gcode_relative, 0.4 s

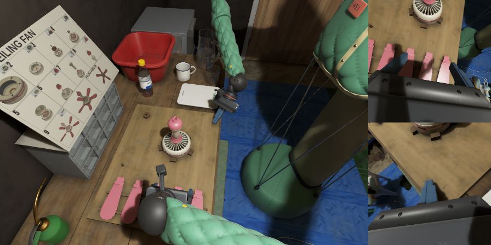R 549 -30 27, 52 48 -71, 68 -73 1, 0. L 768 334 135, -16 -57 -81, -97 26 0, 107. Camera 745 593 792, -5 -63 -77, -100 9 -1

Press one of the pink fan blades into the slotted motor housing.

T1 G91 G1 X0.4 Y0.0 Z-0.2
T2 G91 G1 X0.7 Y0.0 Z-61.4 A-0.1 B0.1 C0.0 S55.0
